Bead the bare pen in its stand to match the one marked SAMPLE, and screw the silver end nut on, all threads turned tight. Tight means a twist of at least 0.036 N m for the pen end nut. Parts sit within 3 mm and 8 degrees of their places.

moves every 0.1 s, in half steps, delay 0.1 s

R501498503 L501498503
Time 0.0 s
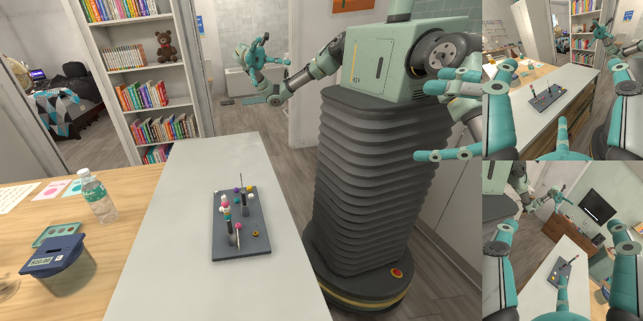C531 R523529462535507407408487464142t500418647i571541647m429541647e539579540 L575534333427507568559457568142t500582647i571459647m429459647e634589328

B504500500
B515500500
B528500500
R490502499 L490500499 B537500500
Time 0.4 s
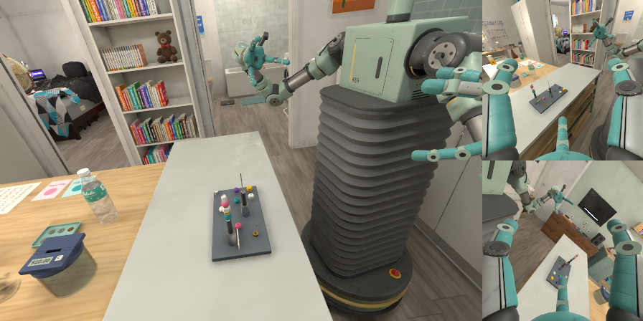C531 R521528461535507407408486464142t500418647i571541647m429541647e536579539 L573534333426506567559457568142t500582647i571459647m429459647e631589327

B539500500
B533500500
B520500500
hold
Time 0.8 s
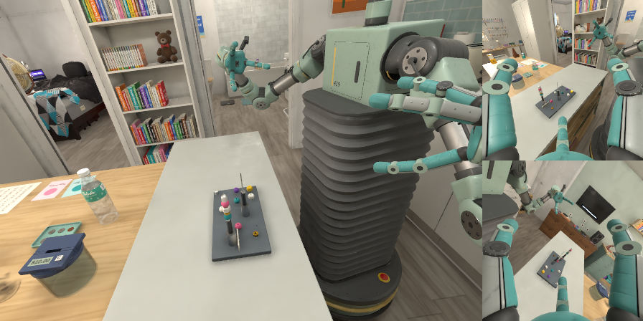C531 R502529456535507407407488464142t500418647i571541647m429541647e522579535 L555535328427507568559456568142t500582647i571459647m429459647e617589323

hold
hold
hold
hold
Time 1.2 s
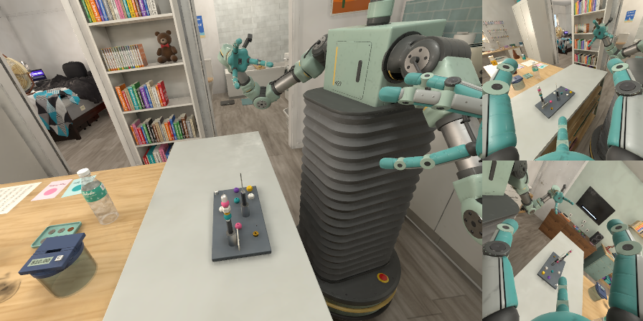C531 R506528457535507407408486464142t500418647i571541647m429541647e521579535 L559534329427506568559457568142t500582647i571459647m429459647e616589323

hold
hold
hold
hold
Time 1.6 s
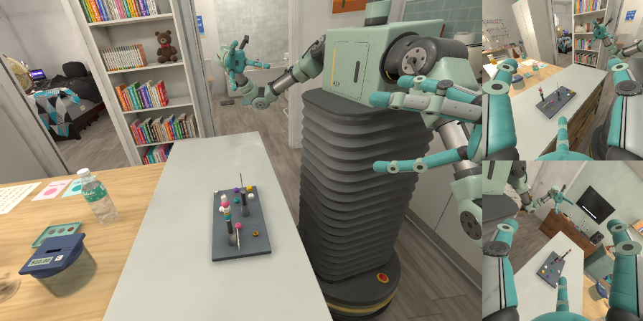C531 R503529456535507407408487464142t500418647i571541647m429541647e520579535 L556534328427507568559457568142t500582647i571459647m429459647e615589323

hold
hold
hold
hold
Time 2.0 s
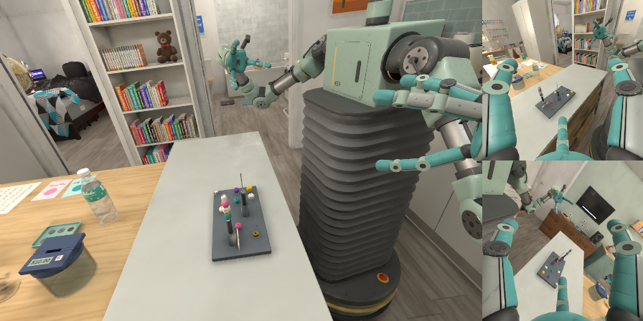C531 R504529457535507407408487464142t500418647i571541647m429541647e520579535 L557534328427507568559457568142t500582647i571459647m429459647e615589323

hold
hold
hold
hold
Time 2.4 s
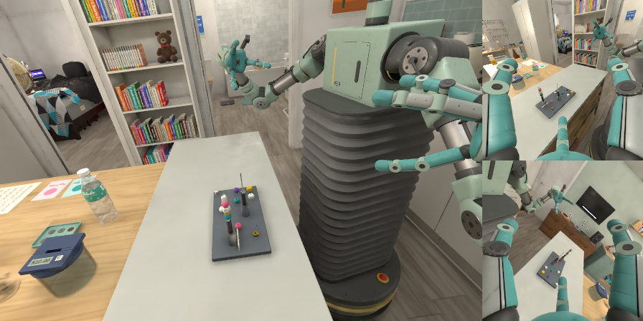C531 R504529457535507407408487464142t500418647i571541647m429541647e520579535 L557534328427507568559457568142t500582647i571459647m429459647e615589323

hold
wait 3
L489502513t500496500i496502500m504502500
L472506527499500497500t500488500i489506500m511506500
L452514543497498491500t500488500i490506500m510506500
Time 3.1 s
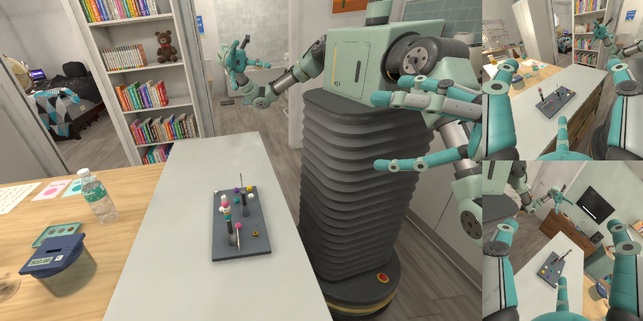C531 R504529457535507407408487464142t500418647i571541647m429541647e520579535 L556535329427507568559457568142t500579647i568460647m432460647e615589323

L436520555492496480500t500490500i491506500m509506500
L427526563490494472500t500494500i491506500m509506500e468494496
L423528568488492467500t500495500i490506500m510506500e464484488
L423530568486490464500t500495500i490505500m510505500e461478483
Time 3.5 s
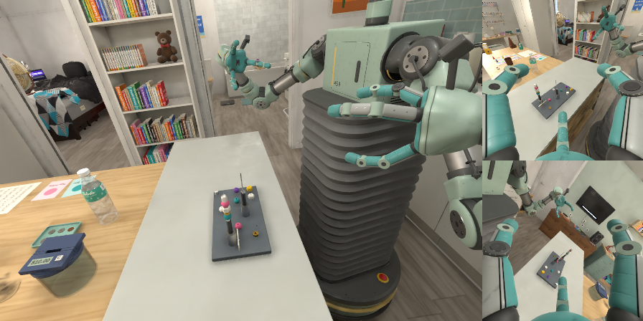C531 R504529457535507407408487464142t500418647i571541647m429541647e520579535 L545539338427519565552453571113t500566647i556468647m444468647e611590324

L423532570485490463500t500494500i490505500m510505500e458470480
L423536568485488463500t500493500i490505500m510505500e452466478
L423538568485488463500t500492500i490506500m510506500e446462478
L425542568485488463500t500491500i490506496m510506496e439460480
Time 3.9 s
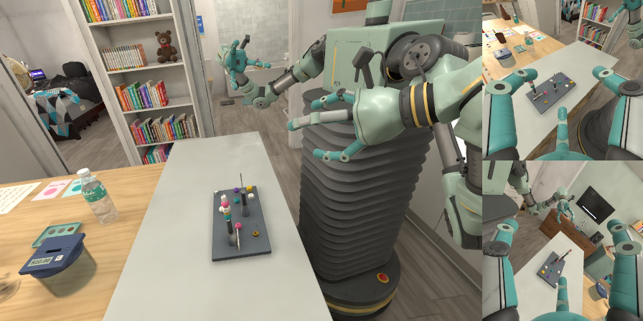C531 R504529457535507407408487464142t500418647i571541647m429541647e520579535 L531546350430540559536450578090t500559647i544475647m456475647e604586321

L426542566485486463500t500491499i490506491m510506491e429456485
L428544567484484465500t500491499i489506487m511506487e421458491
L428548565484484465500t500490497i490506490m510506490e414458499
L428552565484484465500t500488492i490506494m510506494e410460506
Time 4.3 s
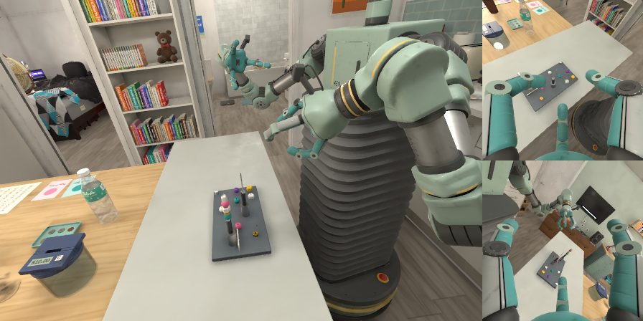C531 R504529457535507407408487464142t500418647i571541647m429541647e520579535 L518555361436560548519451585061t500547646i530483636m470483636e592578318

L429554563484484465500t500488490i491505498m509505498
L432558562483482467500t500488489i495503499m505503499e412452513
L433564558483482467500t500490494i497502500m503502500e418446511
L437570553481480469500t500492497e423438511
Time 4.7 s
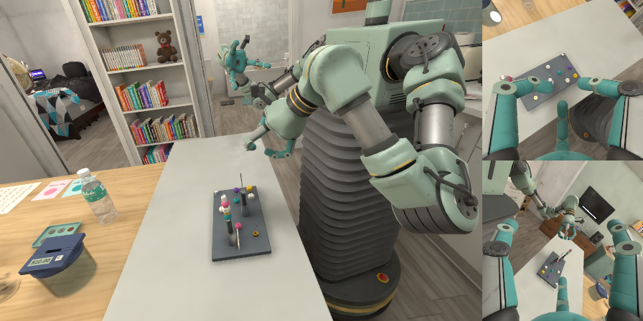C531 R504529457535507407408487464142t500418647i571541647m429541647e520579535 L505565372447576536501458591037t500531634i521488633m479488633e577571319

L440574548481480469500t500494499e423438517
L444578543481480469500t500495500e425444524
L452578537482482471500t500504501i496502498m504502498e429454532
L462570527485484476500t500498500i499500500m501500500e442464530
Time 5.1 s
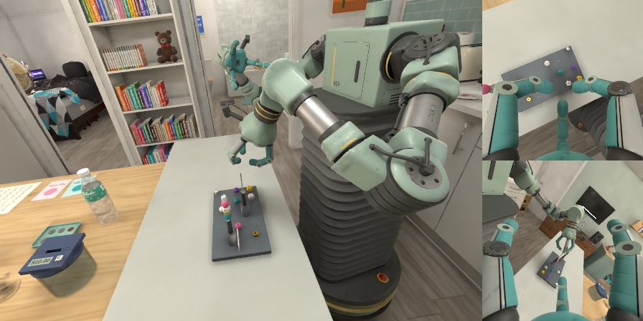C531 R504529457535507407408487464142t500418647i571541647m429541647e520579535 L495579380459589521483470594030t500524633i520489633m480489633e563561322

L475554519487488483500e456474526
L486532510492492491500e474484517
Lm499500500
Li501500500m499500500
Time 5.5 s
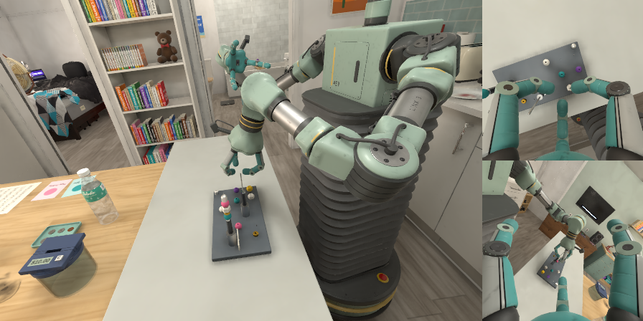C531 R504529457535507407408487464142t500418647i571541647m429541647e521579535 L490588383467594512474479594028t500523633i519489633m481489633e555555326

hold
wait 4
L504496499
hold
hold
